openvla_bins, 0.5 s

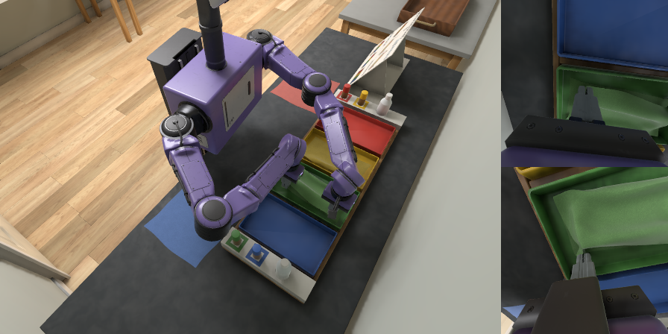R 131 60 1091, 2 56 83, 79 50 -35, 1. L 283 149 1026, 2 56 83, -79 -50 36, 2. Base. Camera 1800, -3 -56 -83

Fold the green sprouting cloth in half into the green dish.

126 136 135 128 128 128 0 127 135 136 128 128 128 12 128 128 128
